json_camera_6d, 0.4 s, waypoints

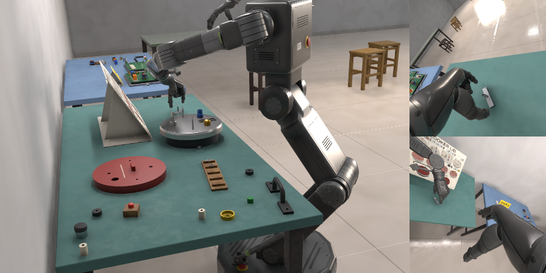R 83 -515 2154, 5 94 34, -99 0 14, 96, tips 15 -12 123, 21 106 124, 4 106 125, -13 107 122, -28 104 102. L -128 -157 2087, 5 94 34, -58 30 -76, 48, tips 15 -3 124, 15 -90 126, 6 -43 74, -10 -40 66, -21 -39 60. Base. Camera 609, -5 -94 -34
{"right": {"position": [0.083, -0.515, 2.154], "rotation": [-0.135, 0.342, -0.930, -0.990, -0.002, 0.143], "gripper": 0.096, "thumb": [0.015, -0.012, 0.123], "index": [0.021, 0.106, 0.124], "middle": [0.004, 0.106, 0.125], "ring": [-0.013, 0.107, 0.122], "little": [-0.028, 0.104, 0.102]}, "left": {"position": [-0.128, -0.157, 2.087], "rotation": [0.816, 0.157, -0.556, -0.576, 0.304, -0.759], "gripper": 0.048, "thumb": [0.015, -0.003, 0.124], "index": [0.015, -0.090, 0.126], "middle": [0.006, -0.043, 0.074], "ring": [-0.010, -0.040, 0.066], "little": [-0.021, -0.039, 0.060]}, "base": [0.000, 0.000, 0.000]}

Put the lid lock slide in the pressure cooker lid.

{"right": {"position": [0.083, -0.515, 2.154], "rotation": [-0.135, 0.342, -0.930, -0.990, -0.002, 0.142], "gripper": 0.096, "thumb": [0.015, -0.012, 0.123], "index": [0.021, 0.106, 0.124], "middle": [0.004, 0.106, 0.125], "ring": [-0.013, 0.107, 0.122], "little": [-0.028, 0.104, 0.102]}, "left": {"position": [-0.124, -0.119, 2.098], "rotation": [0.816, 0.156, -0.556, -0.575, 0.304, -0.759], "gripper": 0.048, "thumb": [0.015, -0.003, 0.125], "index": [0.015, -0.090, 0.126], "middle": [0.006, -0.043, 0.074], "ring": [-0.011, -0.040, 0.066], "little": [-0.021, -0.039, 0.060]}, "base": [0.000, 0.000, 0.001]}
